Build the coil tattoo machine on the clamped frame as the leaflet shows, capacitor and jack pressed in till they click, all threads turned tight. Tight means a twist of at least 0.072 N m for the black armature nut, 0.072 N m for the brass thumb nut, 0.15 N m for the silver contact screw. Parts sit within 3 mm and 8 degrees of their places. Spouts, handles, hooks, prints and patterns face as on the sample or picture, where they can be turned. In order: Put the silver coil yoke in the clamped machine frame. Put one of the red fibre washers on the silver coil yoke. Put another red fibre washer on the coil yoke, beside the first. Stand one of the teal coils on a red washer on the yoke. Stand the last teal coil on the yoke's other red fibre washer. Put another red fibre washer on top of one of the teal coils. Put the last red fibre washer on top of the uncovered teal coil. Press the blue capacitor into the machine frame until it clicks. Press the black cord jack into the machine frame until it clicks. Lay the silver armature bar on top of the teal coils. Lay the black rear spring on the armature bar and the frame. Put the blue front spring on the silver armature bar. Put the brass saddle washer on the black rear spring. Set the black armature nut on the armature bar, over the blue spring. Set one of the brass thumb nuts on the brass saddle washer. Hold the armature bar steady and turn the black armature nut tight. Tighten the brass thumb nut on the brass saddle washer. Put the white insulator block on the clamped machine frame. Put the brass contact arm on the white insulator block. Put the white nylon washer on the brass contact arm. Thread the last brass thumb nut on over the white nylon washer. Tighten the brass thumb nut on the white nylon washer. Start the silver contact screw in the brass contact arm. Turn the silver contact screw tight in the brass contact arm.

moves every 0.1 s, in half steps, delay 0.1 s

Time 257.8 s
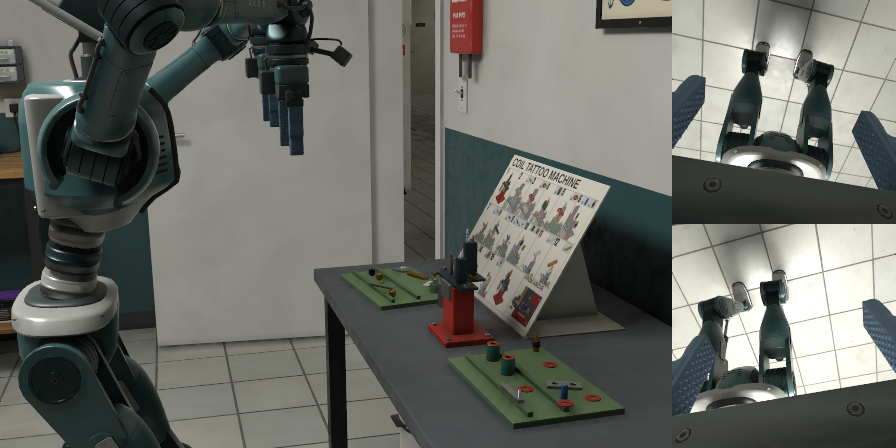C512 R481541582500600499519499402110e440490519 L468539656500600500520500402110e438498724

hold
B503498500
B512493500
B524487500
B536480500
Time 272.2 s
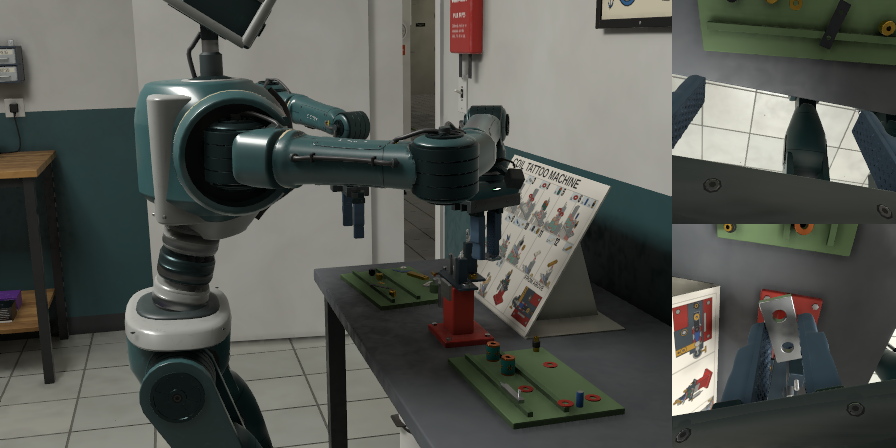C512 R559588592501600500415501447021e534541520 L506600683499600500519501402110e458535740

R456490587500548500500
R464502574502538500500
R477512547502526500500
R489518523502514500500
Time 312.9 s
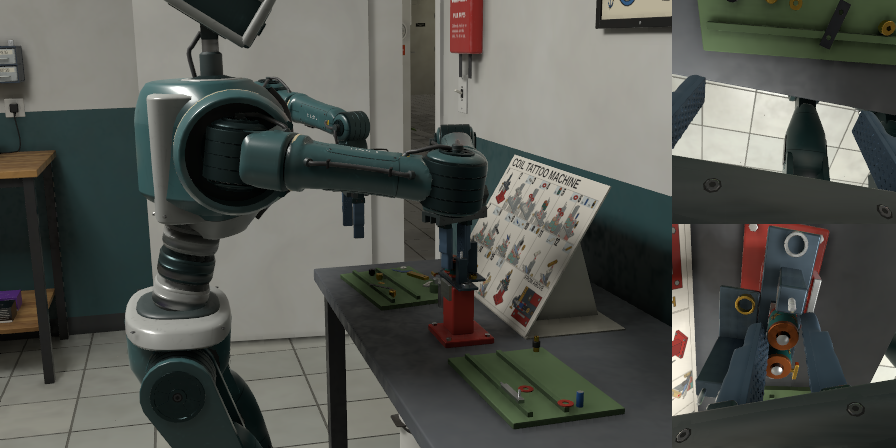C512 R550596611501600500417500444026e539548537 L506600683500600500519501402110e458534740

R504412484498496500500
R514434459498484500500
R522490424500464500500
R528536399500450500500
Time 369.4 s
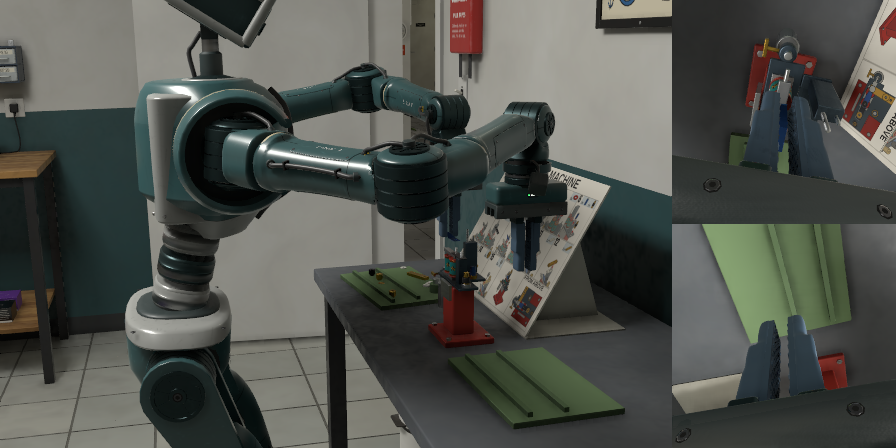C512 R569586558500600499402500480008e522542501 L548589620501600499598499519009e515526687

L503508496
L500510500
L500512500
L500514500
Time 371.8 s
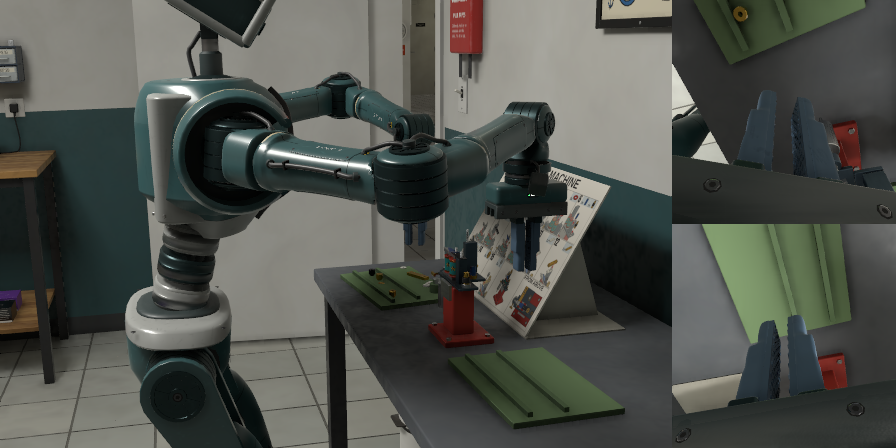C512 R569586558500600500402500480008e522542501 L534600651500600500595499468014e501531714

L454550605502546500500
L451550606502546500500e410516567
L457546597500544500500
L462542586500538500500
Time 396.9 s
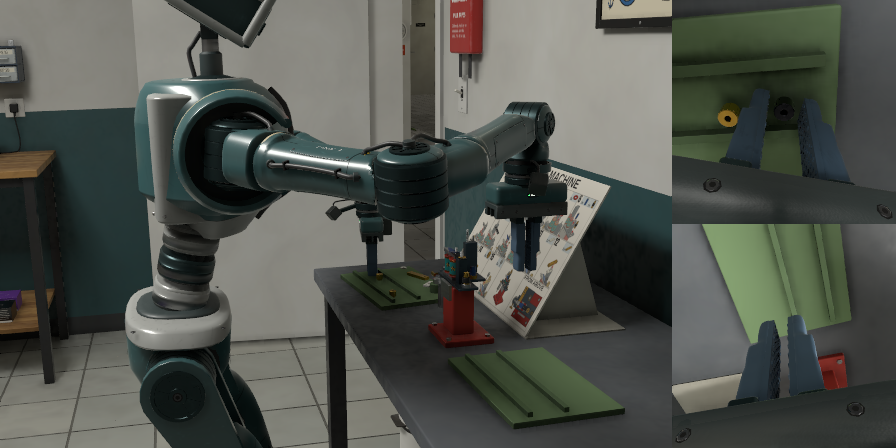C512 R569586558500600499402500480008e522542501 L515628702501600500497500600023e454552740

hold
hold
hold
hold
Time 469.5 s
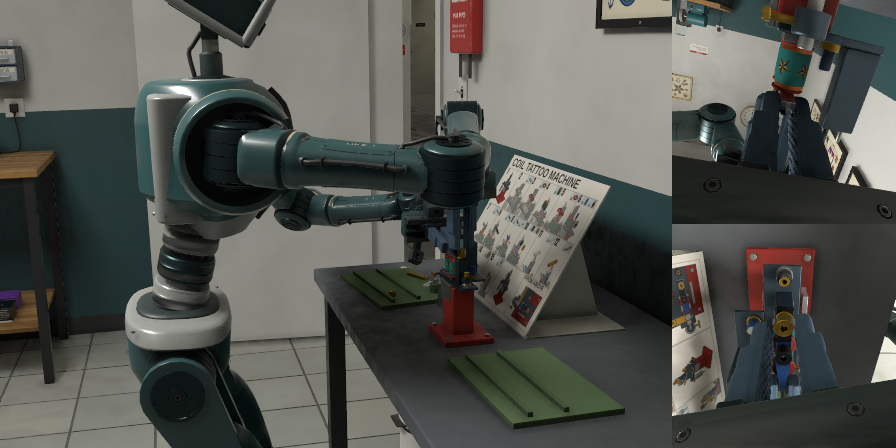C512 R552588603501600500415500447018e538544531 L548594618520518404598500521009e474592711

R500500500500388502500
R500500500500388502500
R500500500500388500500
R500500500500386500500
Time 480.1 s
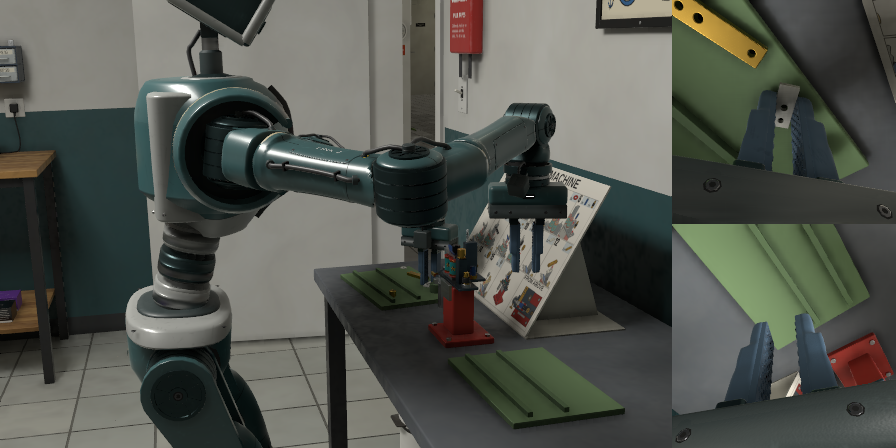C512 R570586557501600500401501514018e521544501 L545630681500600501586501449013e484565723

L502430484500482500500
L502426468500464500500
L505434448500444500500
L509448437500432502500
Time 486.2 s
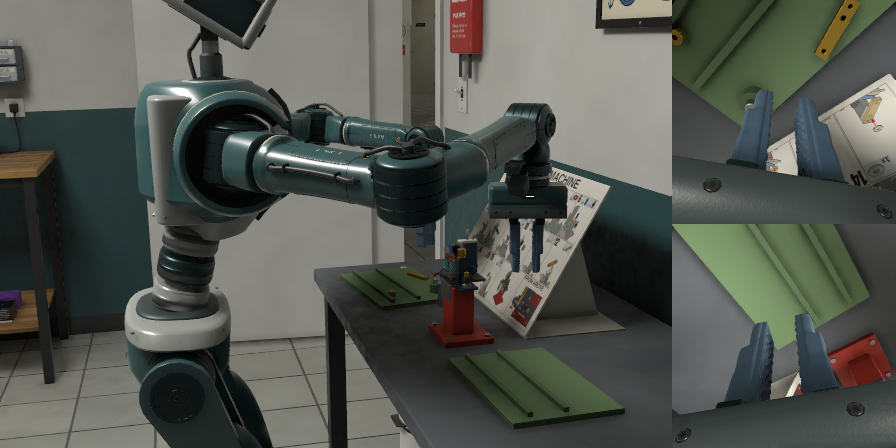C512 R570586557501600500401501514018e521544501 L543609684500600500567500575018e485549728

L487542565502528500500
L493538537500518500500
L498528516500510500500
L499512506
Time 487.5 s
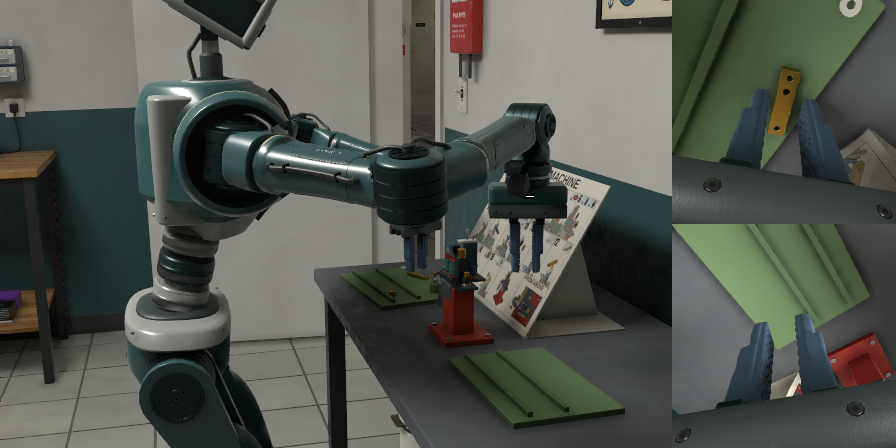C512 R570586557501600500401501514018e521544501 L539627697500600500580500561023e475554733

L500518500
hold
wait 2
L500502500500500500488
hold
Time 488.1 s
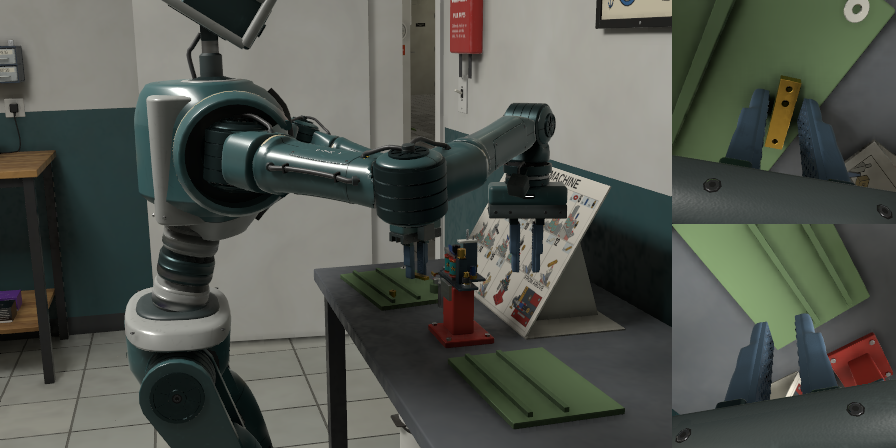C512 R570586557501600500401501514018e521544501 L539629698501600500580499561023e475555733

hold
L502502500
L502502500500500500497
L502502500500500500497
L502502500500500500497
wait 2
L503478494500504500500
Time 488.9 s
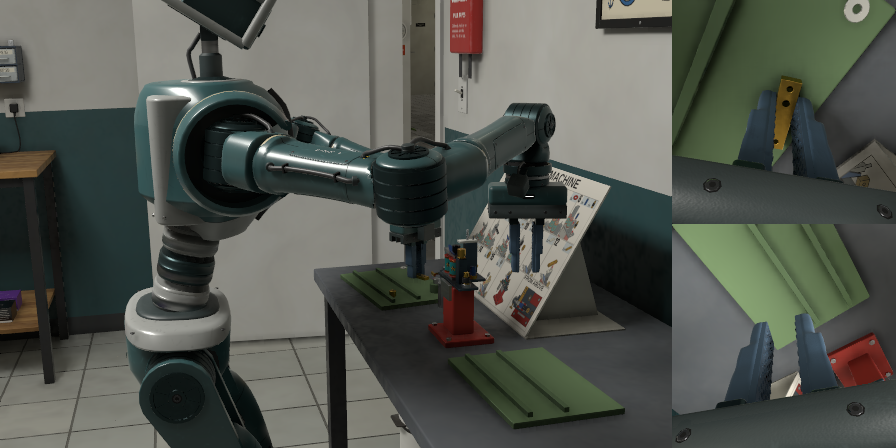C512 R570586557501600500401501514018e521544501 L539629698501600500580500560013e475555733

L505456480500514500500
L513440449500538500500
L521440420502564500500
L525440402502576500500
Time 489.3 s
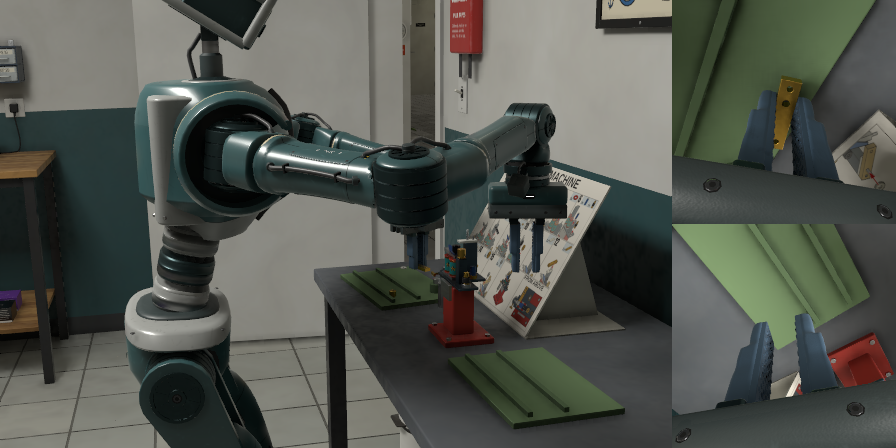C512 R570586557501600500401501514018e521544501 L541620690500600500590500544013e481553730

L525440401500578500500
L525440401500578500500
L525440402500578500500
L526440401500580500500
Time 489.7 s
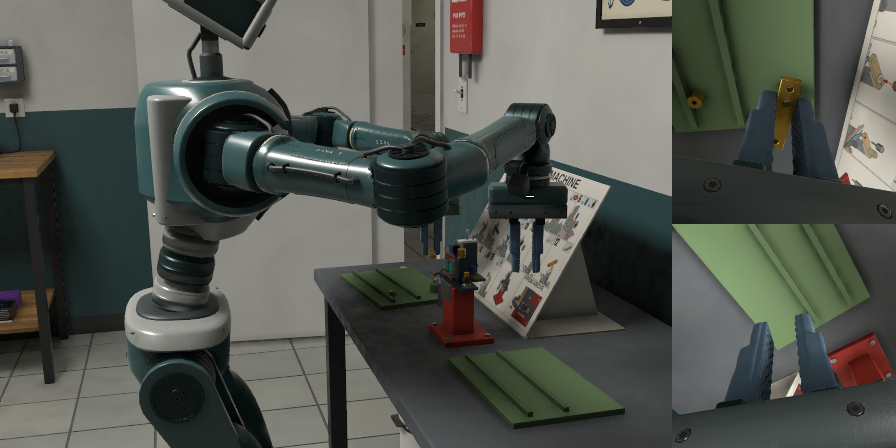C512 R570586557501600500401501514018e521544501 L546609672500600500600500496013e491550723

L526440401500578500500e561466436
L526440401500578500500
L527440401500578500500
L525442402500578500500
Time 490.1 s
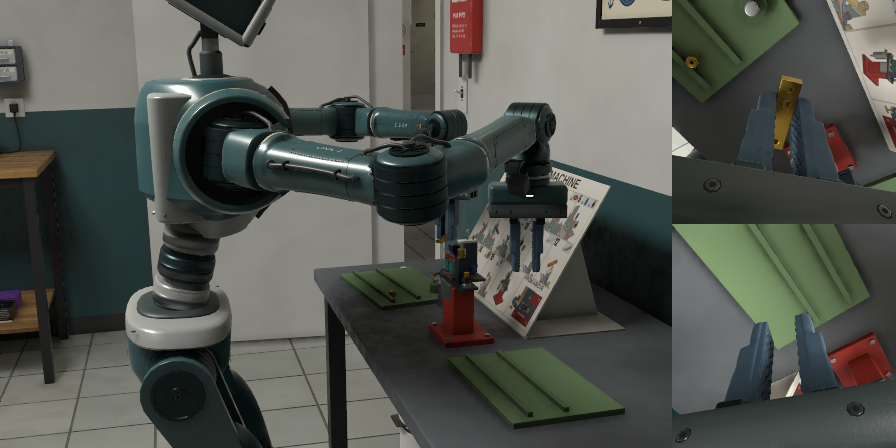C512 R570586557501600500401501514018e521543501 L552596651500600501581500442013e505543709

L525442404500576500500
L522448412500568500500
L520460428500556498500
L512484453498538498500
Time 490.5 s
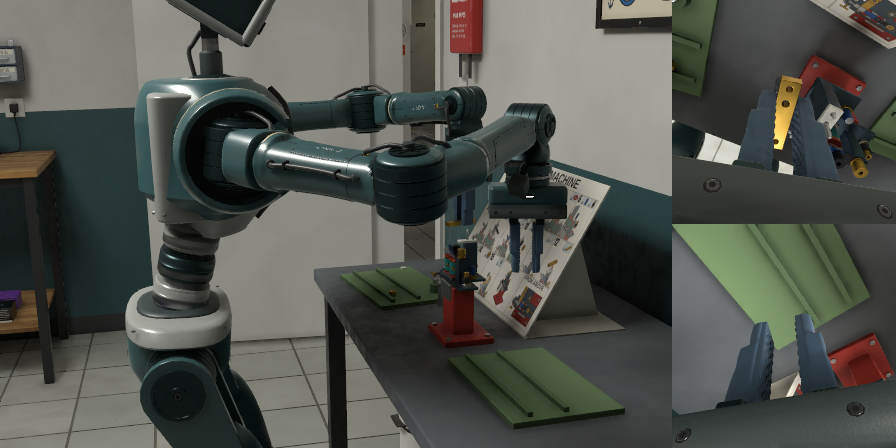C512 R570586557501600500401501514018e521543501 L557584631500600501540501408013e514537691

L507506479498520500500
L503512494500508500500
hold
hold
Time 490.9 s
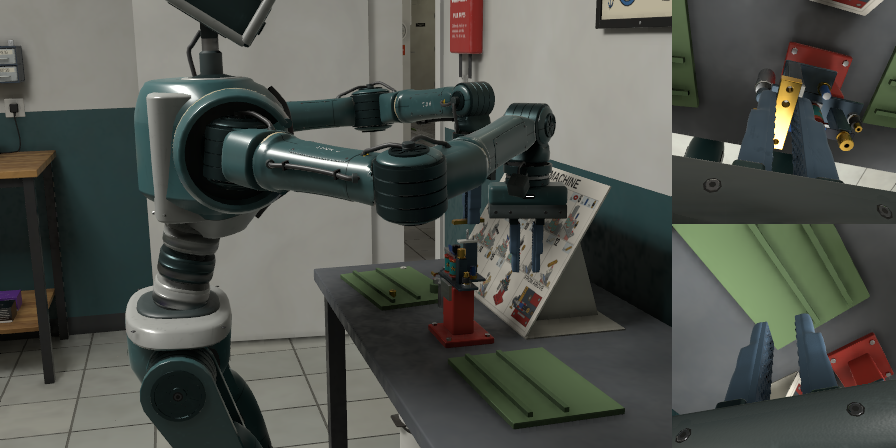C512 R570586557501600500401501514018e521543501 L559584624500600501521501402013e516536685

hold
L485500490498500500500
L473502478496500499500
L478502483
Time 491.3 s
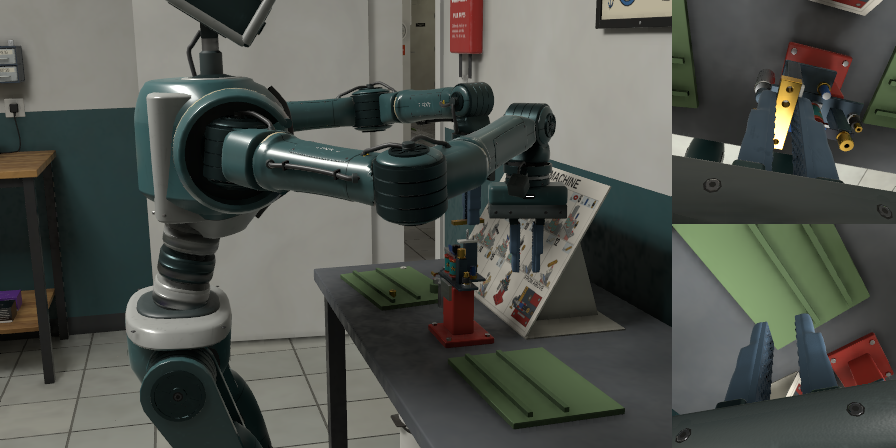C512 R570586557501600500401501514018e521543501 L558584623501600501521500402013e516536685

L491502493
L500504500
L500506500
L500506500
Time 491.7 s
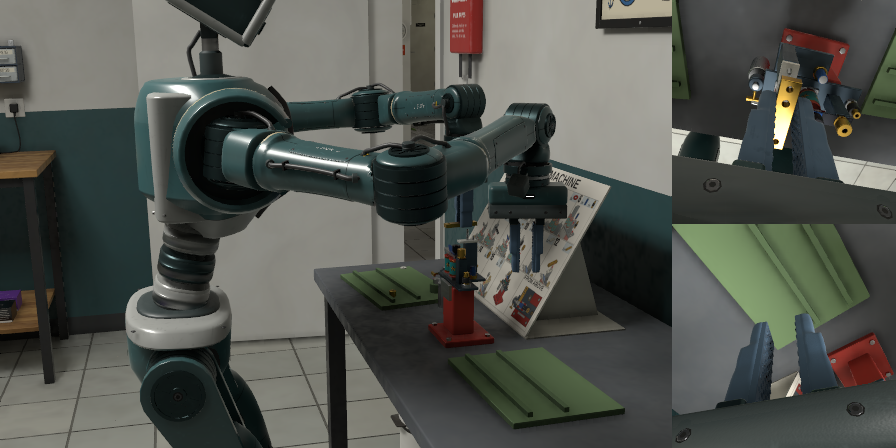C512 R570586557501600500401501514018e521543501 L555584621501600499521499402013e516537686

L500510500
L500514500
L500518500
L500520500
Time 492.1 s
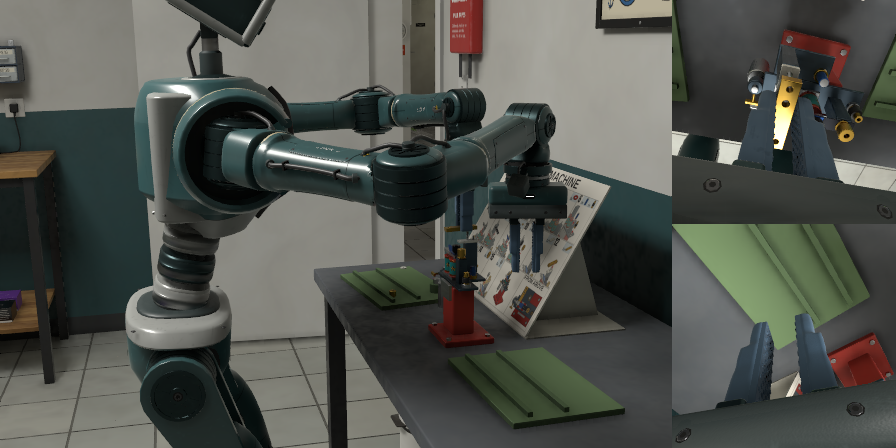C512 R570586557501600500401501514018e521543501 L555586621501600499521499402013e516538686

L500518500
L500512500
L500506500
hold
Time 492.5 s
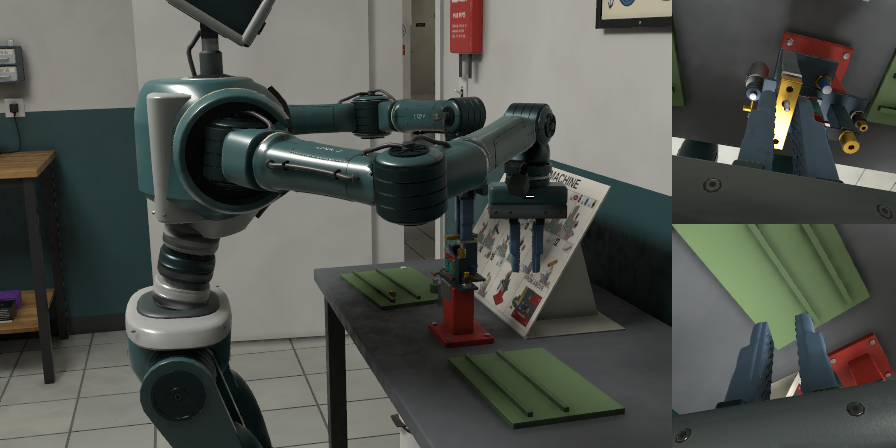C512 R570586557501600500401501514018e521543501 L555590621501600499521499402013e516540686

hold
L500500500500500500505
hold
hold
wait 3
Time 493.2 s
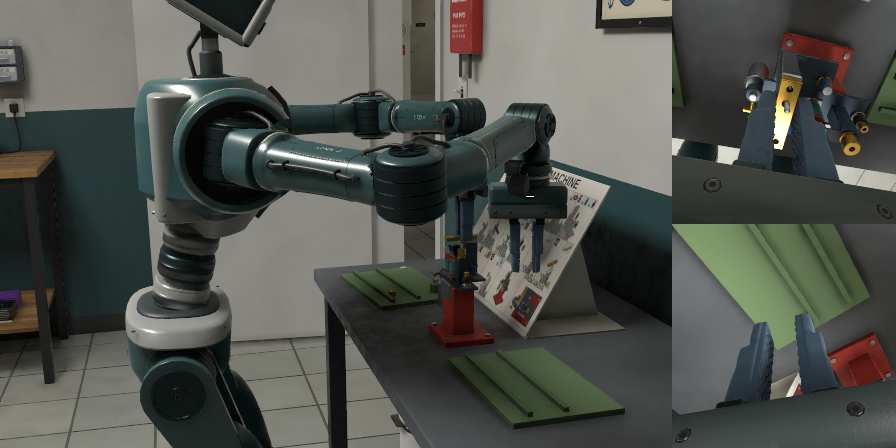C512 R570586557501600500401501514018e521543501 L555590621501600499521499402018e516540686

L500496500
L500476500
L497454506
L492442531
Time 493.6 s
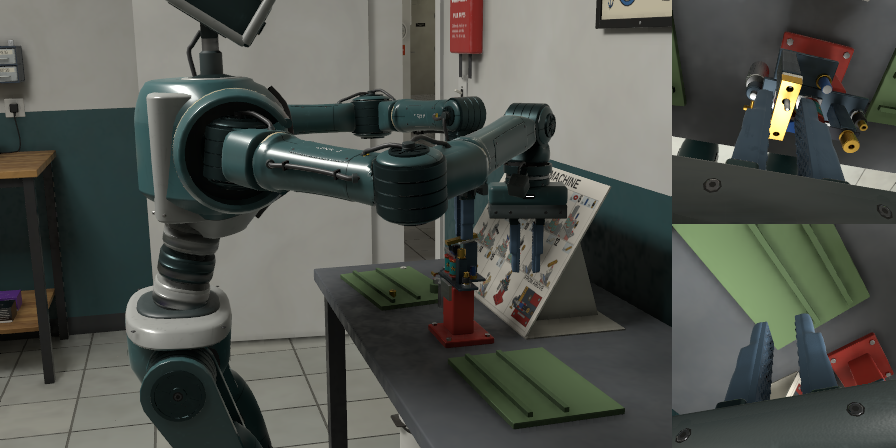C512 R570586557501600500401501514018e521543501 L555588621501600499521499402018e516539686

L485446565
L479466594500498500500
L475492610
L475514614
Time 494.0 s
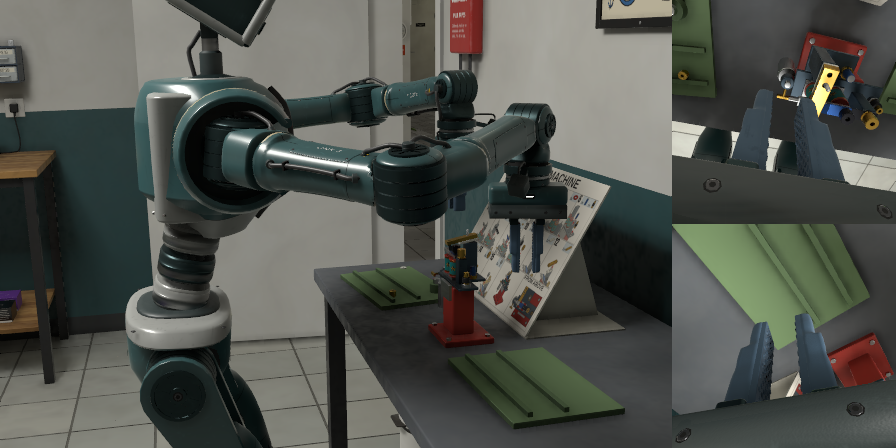C512 R570586557501600500401501514018e521543501 L552578636501600499522499402018e510535701

L475526614
L475538608
L476548604502498500500
L476556602
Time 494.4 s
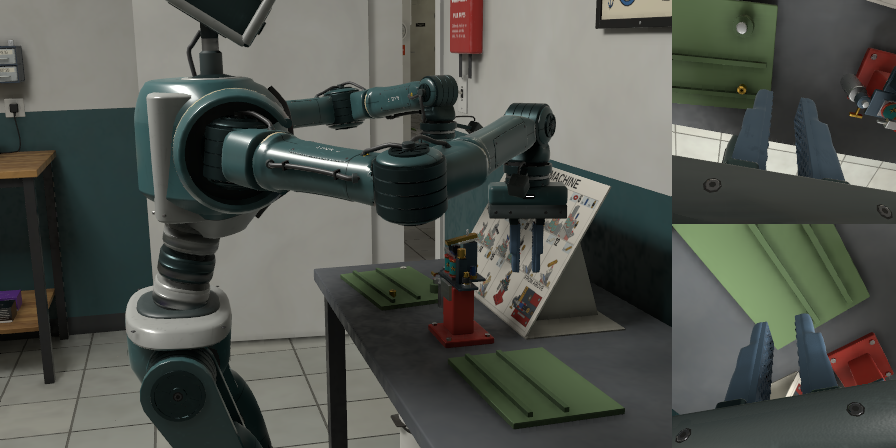C512 R570586557501600500401501514018e521543501 L547583657501600499522499402018e500538715

L478558602
L478556600
L478558600
L478560600500498500500
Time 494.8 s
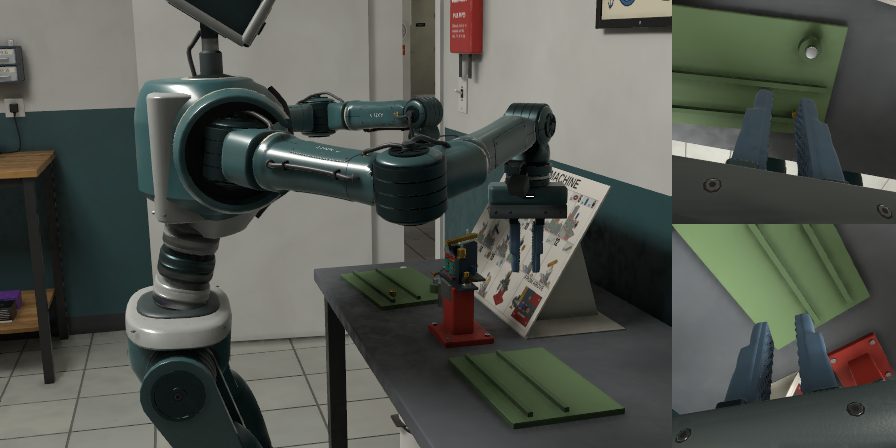C512 R570586557501600500401501514018e521543501 L541596681501600500523500403018e482545731

L478558600
L478556600
L479556594502498500500
L481550584
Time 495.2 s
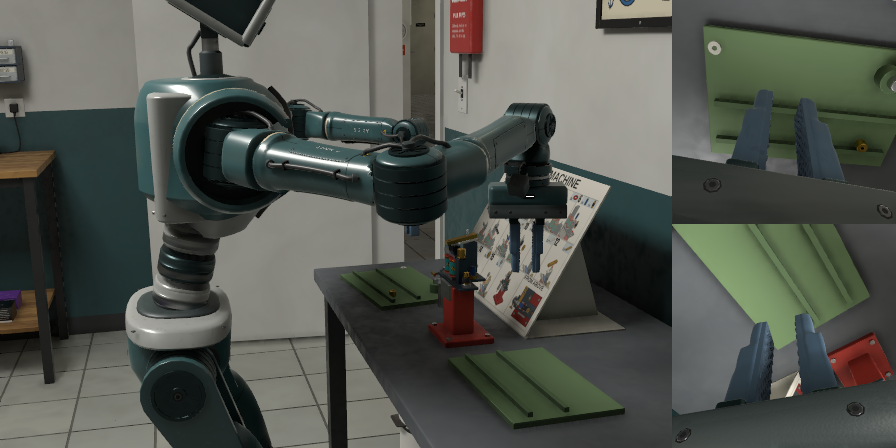C512 R570586557501600500401501514018e521543501 L536609703501600500524500403018e468548737

L485544569
L492538545
L497532522
L499518506
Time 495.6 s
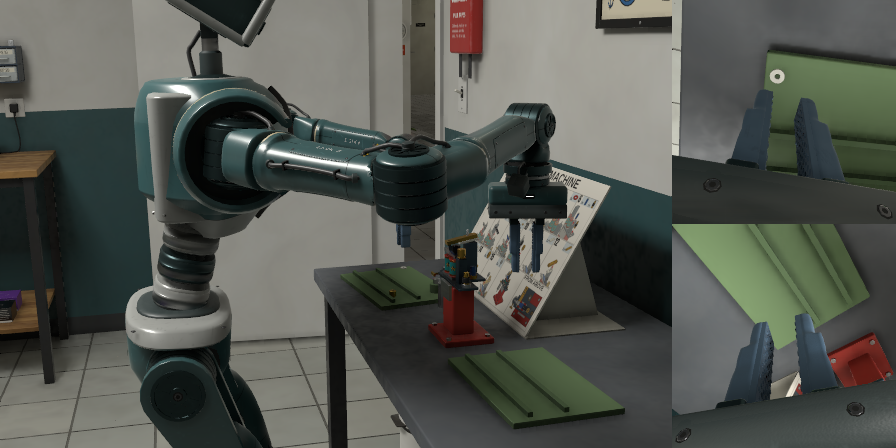C512 R570586557501600500401501514018e521543501 L533618715500600500524500403018e463549738

hold
hold
hold
hold
L500514500500490500505e502498500
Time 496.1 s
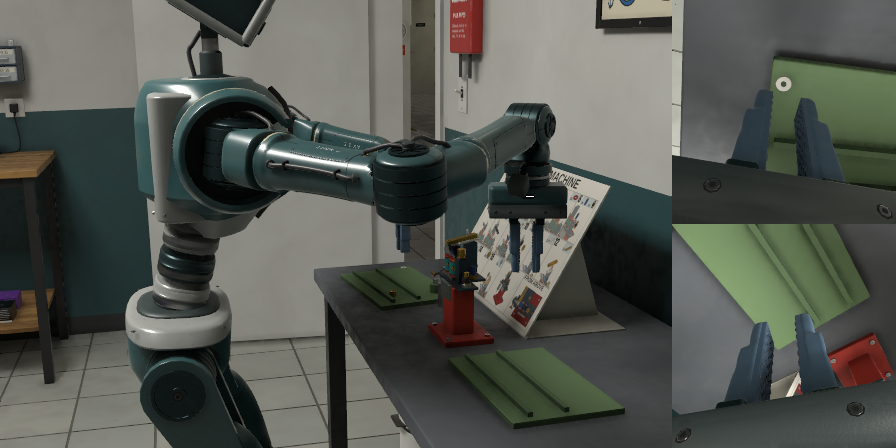C512 R570586557501600500401501514018e521543501 L533619716500600501524501403018e463549738

L500530500498482500500e504502499
L500540500498486500500
L500542500500494500500
L500534500
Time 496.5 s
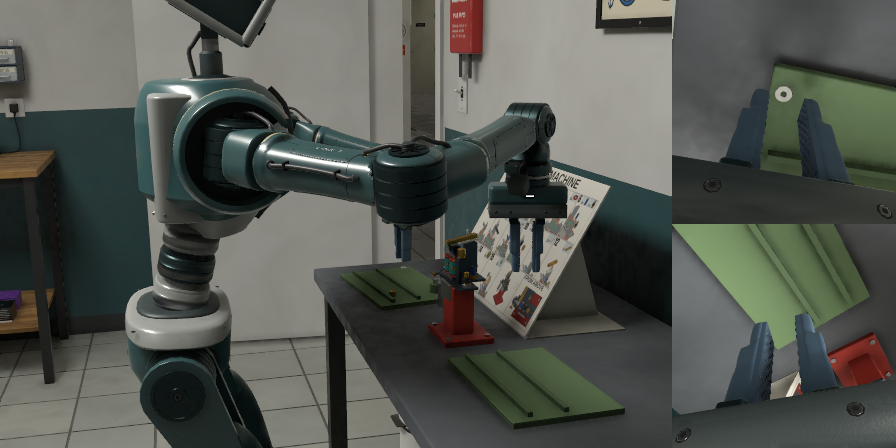C512 R570586557501600500401501514018e521543501 L533627716500600500533500405023e464551738

L500524500
hold
L500504500
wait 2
L500502500500500500487
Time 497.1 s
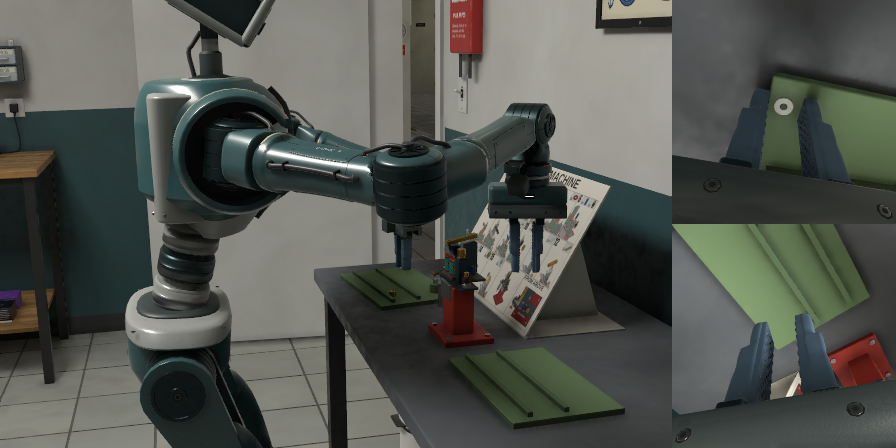C512 R570586557501600500401501514018e521543501 L533629716501600501533500405023e465552737

hold
hold
hold
hold
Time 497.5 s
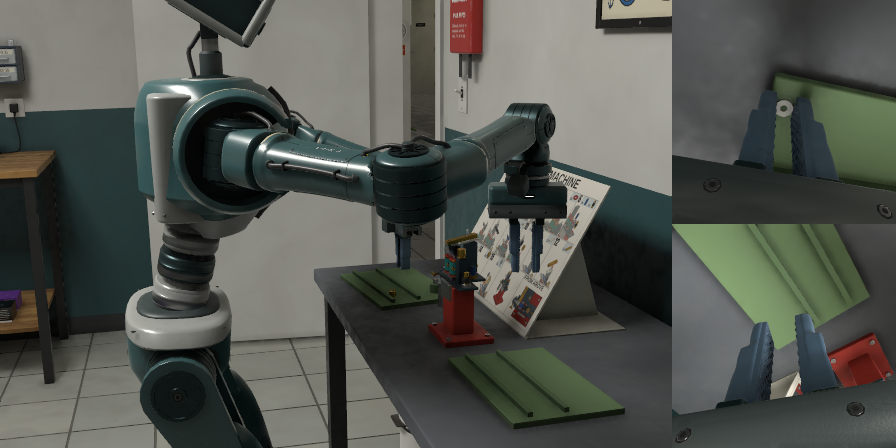C512 R570586557501600500401501514018e521543501 L533629716500600501533501406013e465552737

L500502498498500500497
hold
hold
L501480490
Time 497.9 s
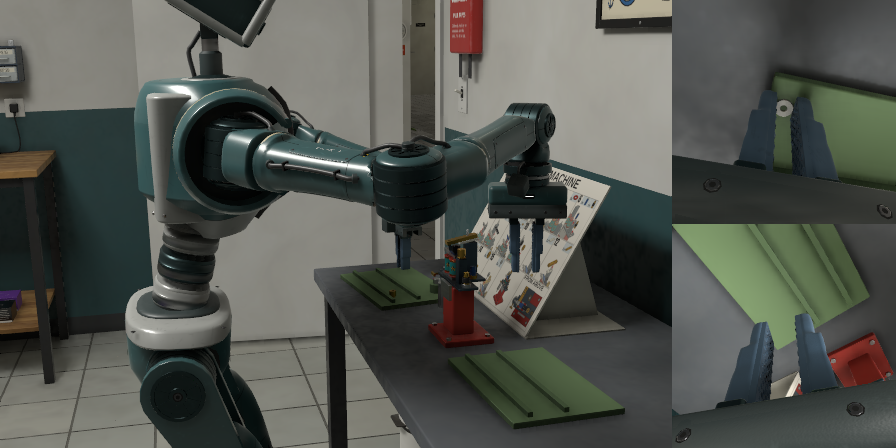C512 R570586557501600500401501514018e521543501 L533629716500600500533500405013e465552737

L505456476500498500500
L515444446500496500500
L522446412500494500500
L526450395500494500500
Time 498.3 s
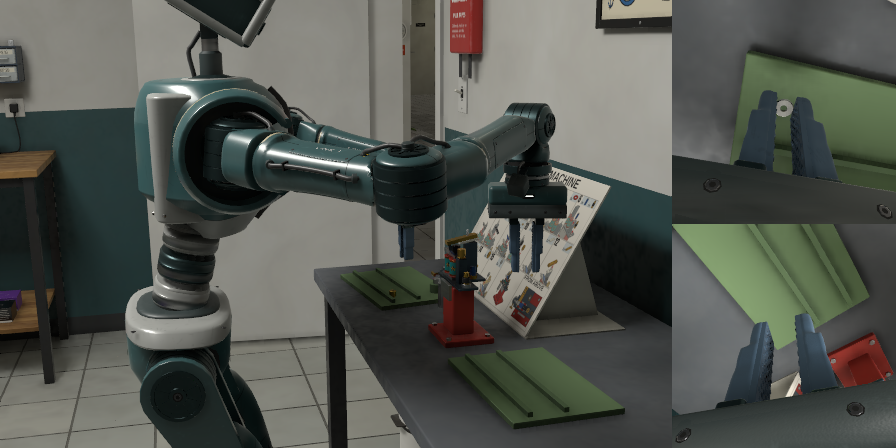C512 R570586557501600500401501514018e521543501 L536621707501600500535500406013e467550737

L529448393500494500500
L529448391500494502500
L527448391500494502500e574488458
L527448391500494500500e575482452
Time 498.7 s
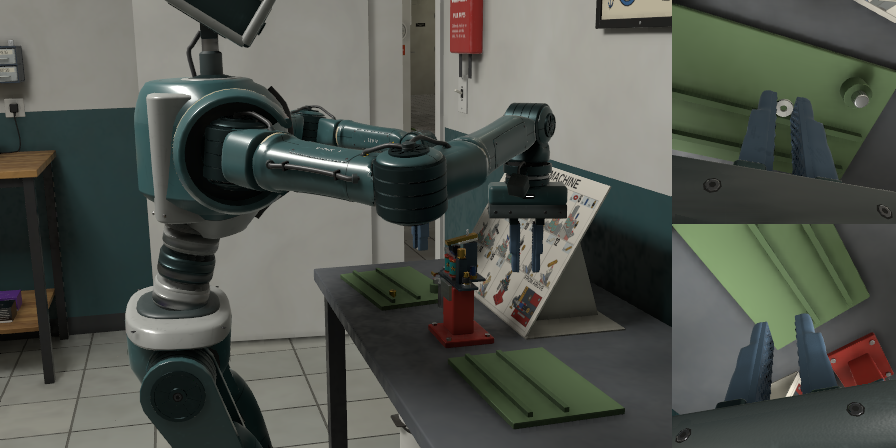C512 R570586557501600500401501514018e521543501 L542610684500600500539500408013e480550731

L529450393500494500500
L529450391498494500500
L529448393498494500500
L529448391500494500500
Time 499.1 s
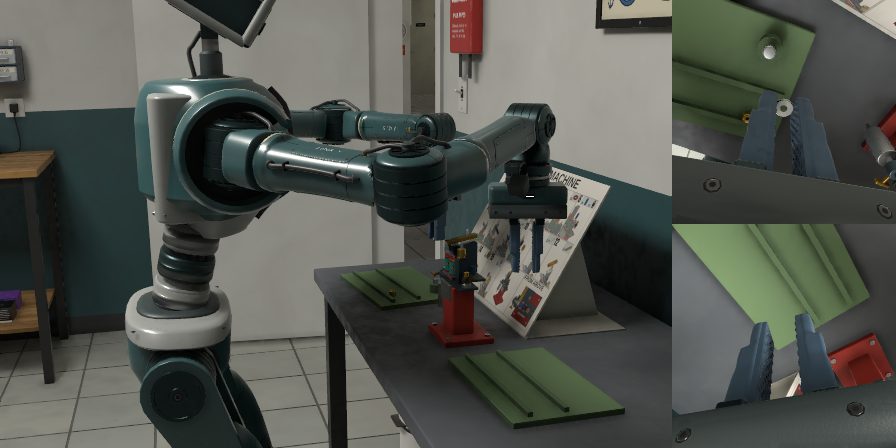C512 R570586557501600500401501514018e521543501 L549598658501600500544499410013e500545716

L529448391500494500500
L529450393498494500500
L528450395498494500500
L525456404500494500500
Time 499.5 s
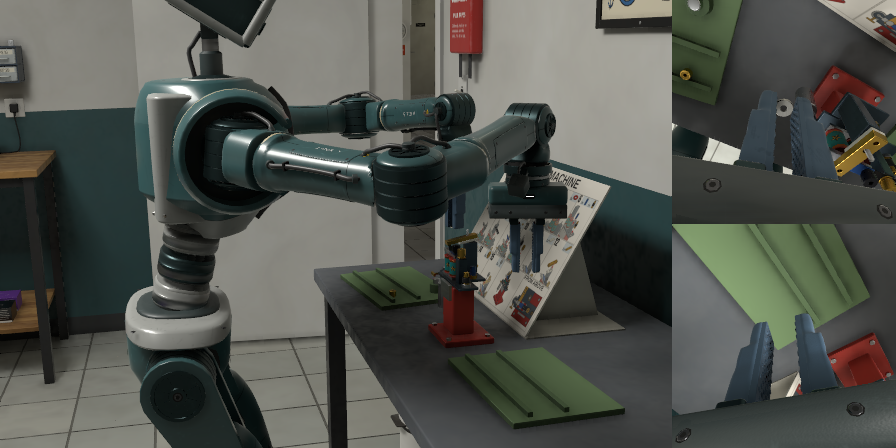C512 R570586557501600500401501514018e521543501 L555587635500600499548499412013e512540697

L521464420
L513486445500498498500
L508506469498498498500
hold
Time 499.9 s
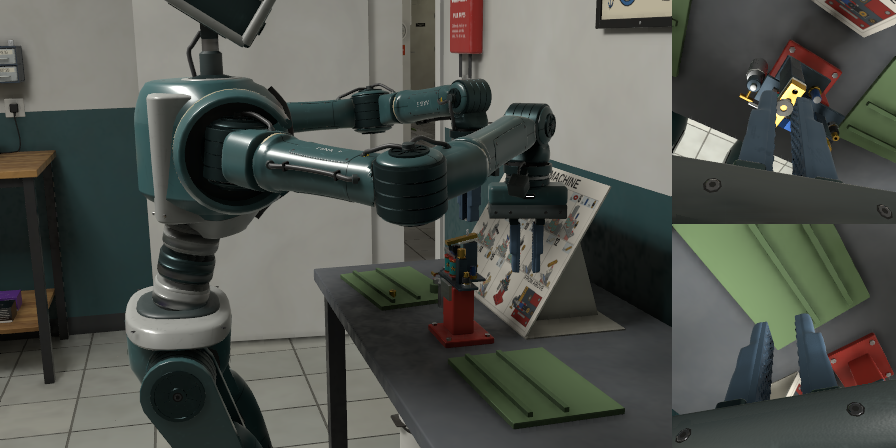C512 R570586557501600500401501514018e521543501 L558582623501600500550500413013e516537686

L502504498
L500502500
hold
hold
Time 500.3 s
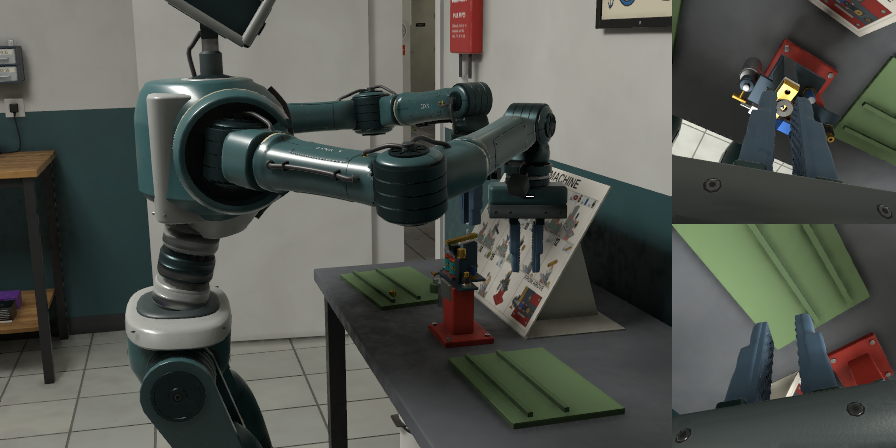C512 R570586557501600500401501514018e521543501 L558584622501600499550499414013e516538685

L494502497502500502500
L491502493
L493504493
L496506497
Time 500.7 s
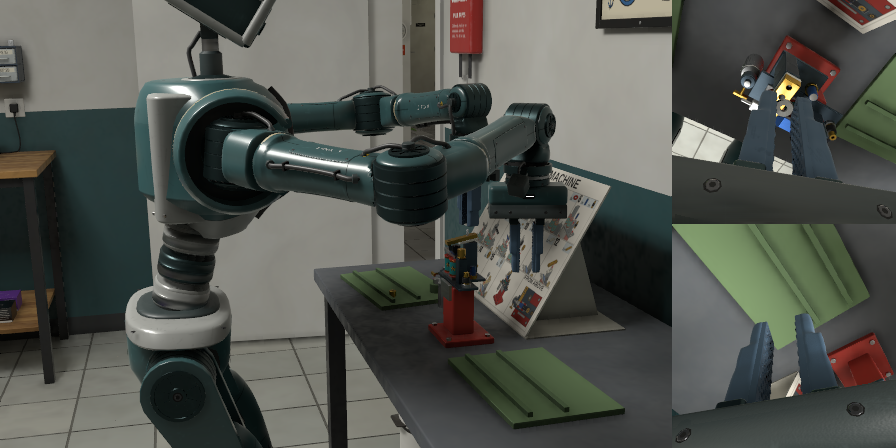C512 R570586557501600500401501514018e521543501 L557584621500600500550500414013e517538684

L500510500
L500512500
L500514500
L500516500
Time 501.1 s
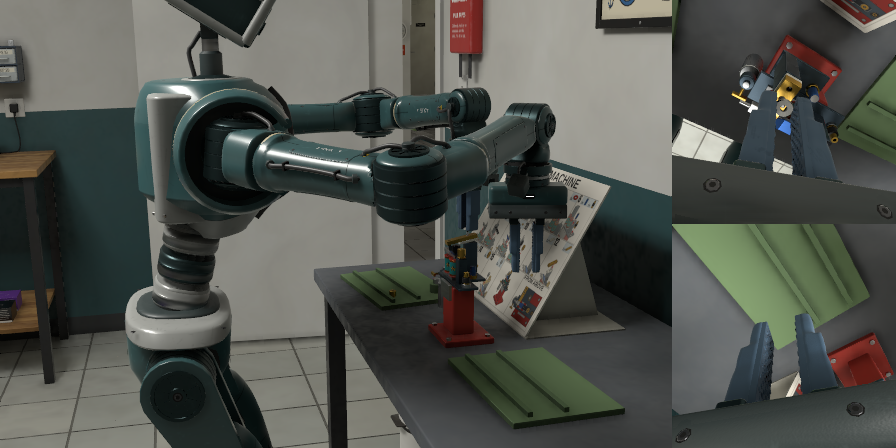C512 R570586557501600500401501514018e521543501 L557586621500600500550500414013e517539684

L500518500
hold
L500502500
hold
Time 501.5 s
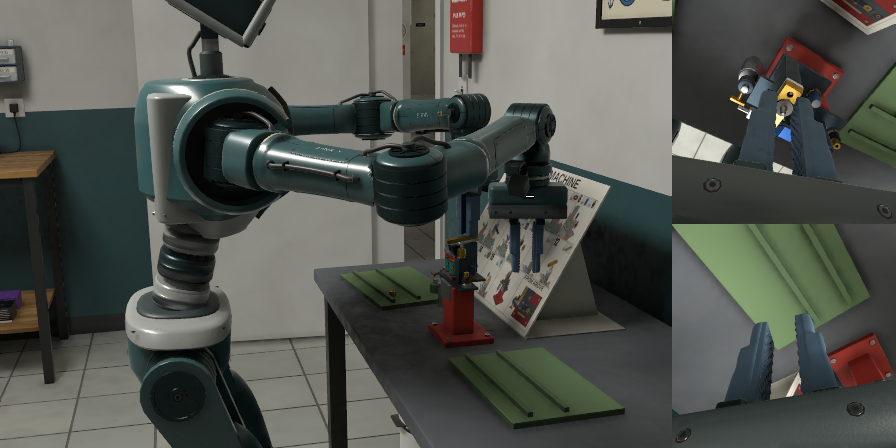C512 R570586557501600500401501514018e521543501 L557588621500600500550500413013e517540684

hold
hold
L500500500500500500506
hold
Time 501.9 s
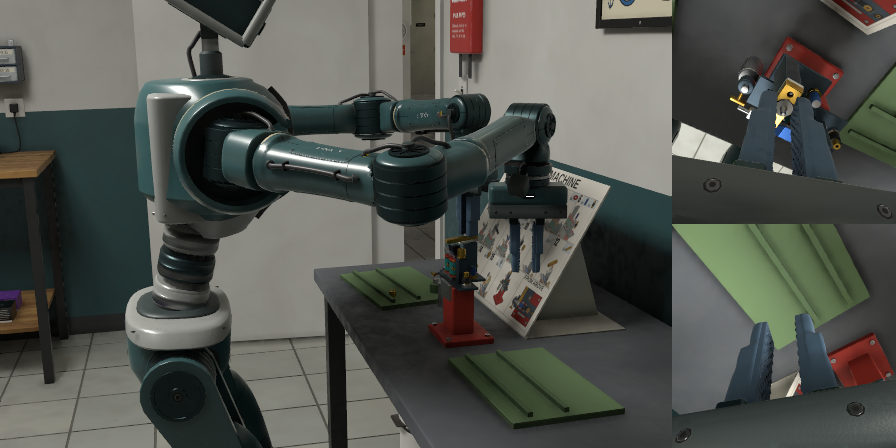C512 R570586557501600500401501514018e521543501 L557588621500600500550500413013e517540684

hold
hold
L500486500
L498464502
